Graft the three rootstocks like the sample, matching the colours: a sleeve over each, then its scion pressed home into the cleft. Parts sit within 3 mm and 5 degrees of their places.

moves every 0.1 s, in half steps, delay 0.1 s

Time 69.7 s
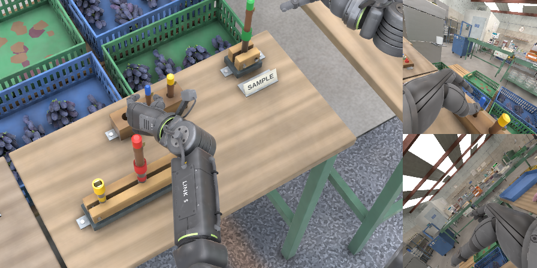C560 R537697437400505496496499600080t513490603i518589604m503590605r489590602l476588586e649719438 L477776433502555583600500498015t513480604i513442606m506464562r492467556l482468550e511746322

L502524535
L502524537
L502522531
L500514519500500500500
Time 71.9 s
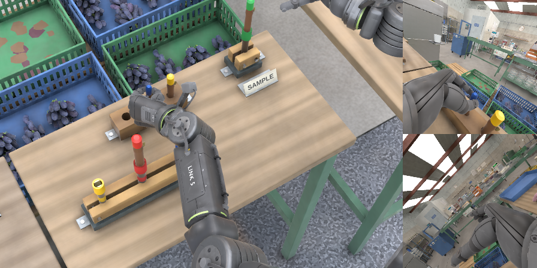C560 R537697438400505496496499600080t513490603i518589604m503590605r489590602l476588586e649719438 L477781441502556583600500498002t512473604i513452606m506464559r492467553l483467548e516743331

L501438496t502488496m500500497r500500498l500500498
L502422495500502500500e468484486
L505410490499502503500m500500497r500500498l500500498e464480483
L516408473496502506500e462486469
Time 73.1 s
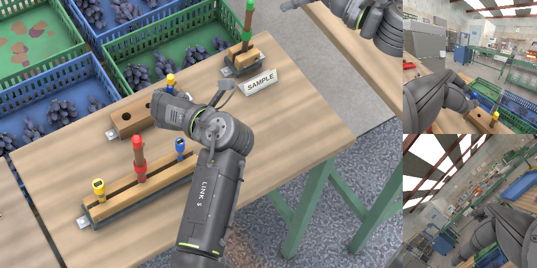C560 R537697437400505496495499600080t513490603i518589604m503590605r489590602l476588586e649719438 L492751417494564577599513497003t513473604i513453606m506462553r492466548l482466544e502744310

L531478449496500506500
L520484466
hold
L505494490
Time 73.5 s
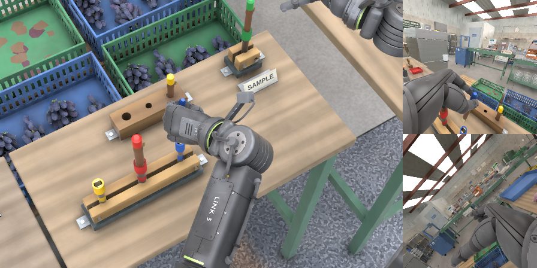C560 R537697437400505496496499600080t513490603i518589604m503590605r489590602l476588586e649719438 L496748410492566575599516496003t513473604i513453606m506462553r492465547l482465543e502745306

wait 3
Lr500499500l501501501
hold
hold
Ll501501501
hold
Ll501501501
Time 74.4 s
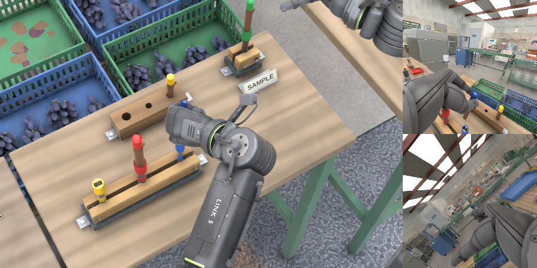C560 R537697437400505496496499600080t513490603i518589604m503590605r489590602l476588586e649719438 L496747409492566575599516496003t513473604i513453606m506462553r492464548l483467544e502745306

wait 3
L503500497e511512502
L506502498e527528505
L508504497499498498500e538538506
L508506497e542538506
L508506497e541534507
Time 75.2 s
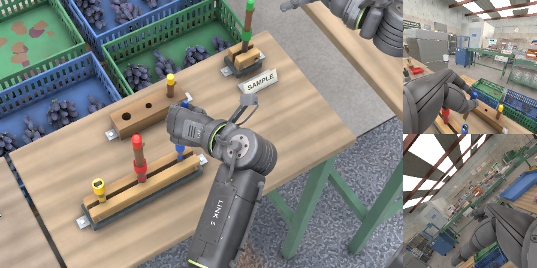C560 R537697437400505496496499600080t513490603i518589604m503590605r489590602l476588586e649719438 L497748409492566575599516497002t513473604i513453606m506462553r492464548l483467544e506749306

L509506497500496500500e538530506
L509506497e534526507
L508506499e530524507
L509508501e528520507
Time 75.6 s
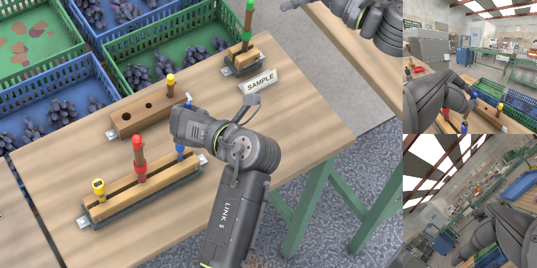C560 R537697437400505496496499600080t513490603i518589604m503590605r489590602l476588586e649719438 L498749409491566574599516498002t513473604i513453606m506462553r492464548l483467544e512754307

L509506501e528518507
L509506501e523514507
L509506501
L506506500502500499500
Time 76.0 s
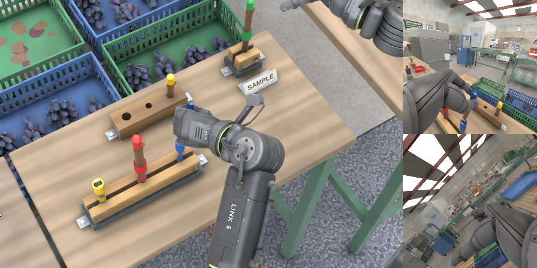C560 R537697438400505496496499600080t513490603i518589604m503590605r489590602l476588586e649719438 L500750410491566575599516498002t513473604i513453606m506462553r492464548l483467544e516756308

L501508497503500497500e515510499
L496508495504500494500e518514496
L491508493504500492500e521516493
L490508491506500492500e518514492
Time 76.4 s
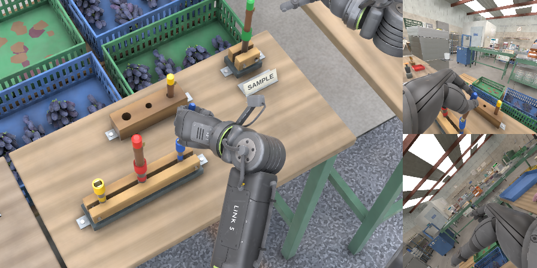C560 R537697438400505496496499600080t513490603i518589604m503590605r489590602l476588586e649719438 L500751410492565575599514499003t513473604i513453606m506462553r492464548l483467544e518758307

L490508489506500492500
L490508489507500491500
L488508489507500489500
L489506491507500489500
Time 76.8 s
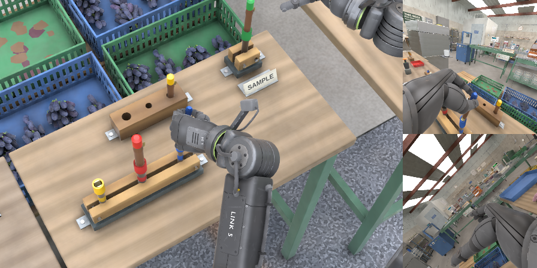C560 R537697438400505496496499600080t513490603i518589604m503590605r489590602l476588586e649719438 L498753409495563577600509499003t513473604i513453606m506462553r492464548l483467544e519759305

L489508491507500489500
L490508491507500489500
L490508489507500491500
L490508489507500489500
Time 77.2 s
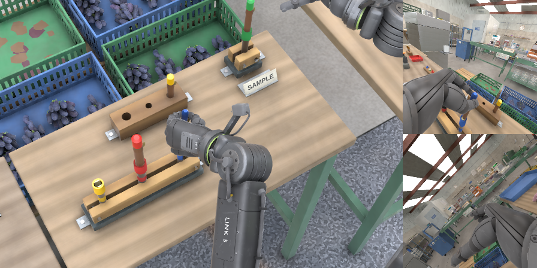C560 R537697438400505496496499600080t513490603i518589604m503590605r489590602l476588586e649719438 L497754408499561579600503499003t513473604i513453606m506462553r492464548l483467544e520760303

L490508489507500489500
L491508493
hold
hold
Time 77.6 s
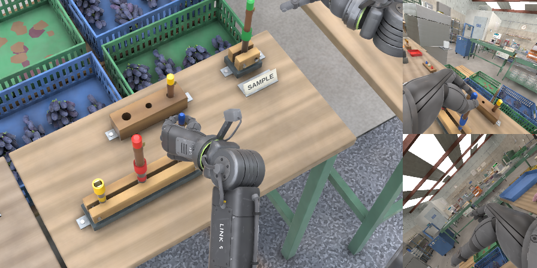C560 R537697437400505496496499600080t513490603i518589604m503590605r489590602l476588586e649719438 L495755407502558581600498499003t513473604i513453606m506462553r492464548l483467544e520761301

hold
hold
Lt499506500i500498500l500501501
Lt499507500
Lt499508500
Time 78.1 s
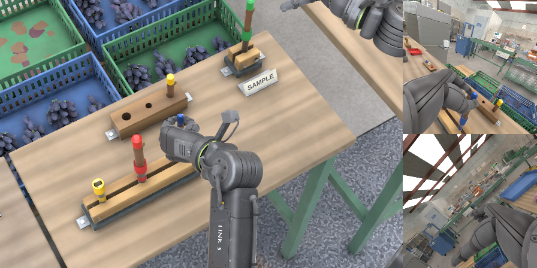C560 R537697437400505496496499600080t513490603i518589604m503590605r489590602l476588586e649719438 L495756407502558581600498499005t513475604i513452606m506462553r492464548l483468545e520761301

Lt499508500i499498500l500500501
Lt499505500i501497500
Lt499502500
Lt500499500i501497500
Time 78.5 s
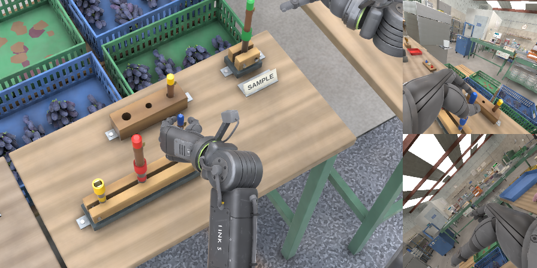C560 R537697437400505496496499600080t513490603i518589604m503590605r489590602l476588586e649719438 L495756407502558581600498499015t511483604i514450606m506462553r492464547l482468545e520761301

Lt500499500i501497500
hold
Li501497500
Li501498500
Li501498500
Li502498500
hold
L501496496t501496500i497499500m499501510r500502508l500499505
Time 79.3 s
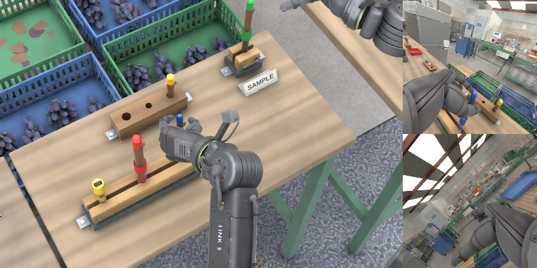C560 R537697437400505496496499600080t513490603i518589604m503590605r489590602l476588586e649719438 L495756407502558581600498499017t511482604i517444606m506462553r492464547l482468546e520761301

L501490496i496502499l500499504
L501482497t501492499i497506498m500500506r500501505l500499502
L501474497t501499500i499500500m500499503r500500502l500499501
L501470497t501496499i500503499m500500501
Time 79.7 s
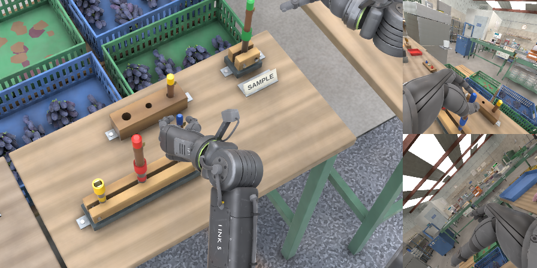C560 R537697437400505496496499600080t513490603i518589604m503590605r489590602l476588586e649719438 L495754407502558581600498499009t512477604i513447604m505463561r492466554l482467549e519760302

L505468496t500501501i499497501r500500501l500500501
L509468497
L518474496t500502501
L523482498t500501500
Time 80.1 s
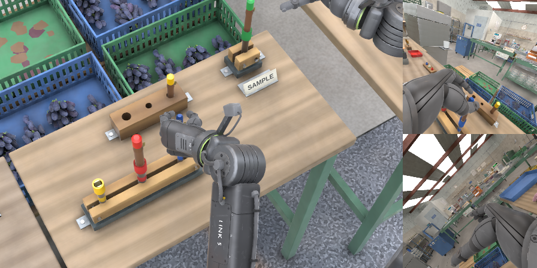C560 R537697437400505496496499600080t513490603i518589604m503590605r489590602l476588586e649719438 L496749407502558581600498499011t512478605i513444605m505464562r492466555l482467550e519760304

L523496498
L518506498e504502499
L511512496
L505514496
